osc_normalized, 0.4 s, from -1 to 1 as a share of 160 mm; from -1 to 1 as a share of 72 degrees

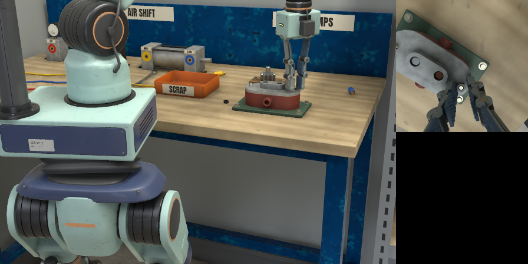R 367 -414 79, 1 0 -100, 54 -84 0, 19. Camera -1048 -367 487, 92 14 -36, 14 -99 -2

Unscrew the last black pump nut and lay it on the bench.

[0.002, -0.002, 0.001, -0.001, -0.001, -0.665, 0.72]
